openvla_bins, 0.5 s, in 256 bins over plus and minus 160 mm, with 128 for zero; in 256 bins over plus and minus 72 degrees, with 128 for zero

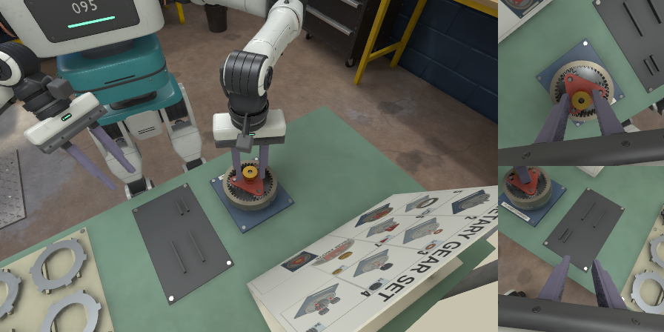R -278 21 578, 44 73 52, -55 68 -49, 40. L 3 15 615, 2 60 80, -100 7 -3, 41. Camera 591, -2 -59 -81

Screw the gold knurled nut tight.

128 128 128 128 128 128 80 128 128 128 126 66 44 82
